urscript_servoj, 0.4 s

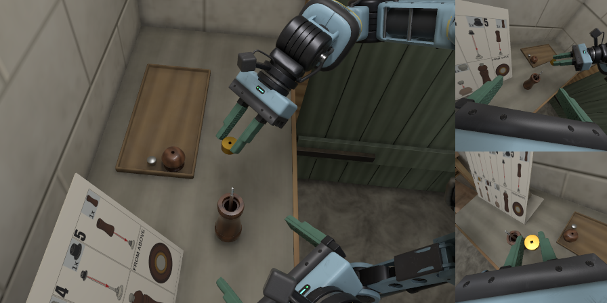R joints 55 52 -39 130 -125 66 14, 470 -160 209, 51 51 -70, 71 -70 1, 30. L joints 47 27 -22 141 -127 86 24, 413 81 280, 47 -68 -56, -68 -68 25, 110. Torso joints 450. Base. Camera 462 279 766, 2 -60 -80, -99 -9 5
servoj([0.9630, 0.9029, -0.6747, 2.2753, -2.1773, 1.1568, 0.2480]) # right
rq_move(186) # right
servoj([0.8179, 0.4771, -0.3807, 2.4671, -2.2176, 1.5012, 0.4112]) # left
rq_move(0) # left
set_torso([0.450])
set_base([0.000, 0.000, 0.0000])

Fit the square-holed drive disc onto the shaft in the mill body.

servoj([0.9908, 0.7864, -0.7511, 2.3429, -2.2473, 1.2433, 0.2948]) # right
rq_move(200) # right
